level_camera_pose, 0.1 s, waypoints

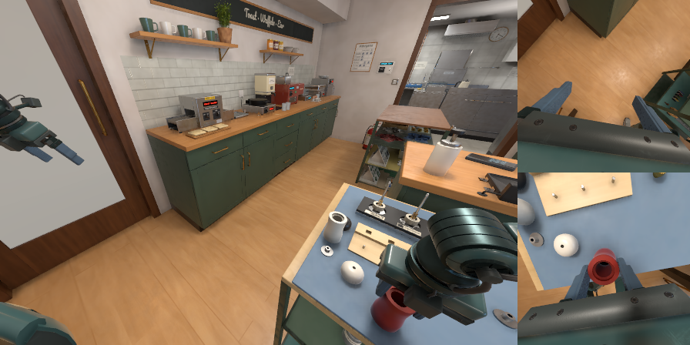R 268 377 160, 11 99 13, 79 0 -61, 49. L -590 227 464, 8 92 38, 98 -1 -18, 110. Base. Camera 1311, 0 51 86, 100 0 0
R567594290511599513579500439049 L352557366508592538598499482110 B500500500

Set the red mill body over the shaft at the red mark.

R567594290511598513579499439039 B499500500
